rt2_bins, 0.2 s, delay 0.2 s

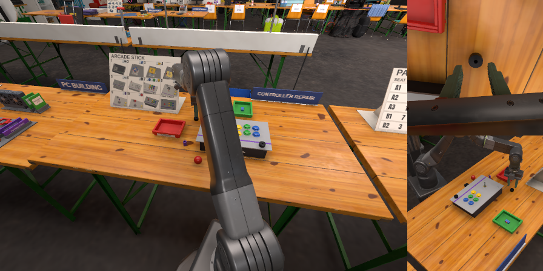R 571 413 53, 0 0 -100, 87 49 0, 38. Base. Camera -93 40 569, 67 33 -67, 45 -90 0

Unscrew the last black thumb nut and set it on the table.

0 123 109 143 128 128 70 167 128 128 128
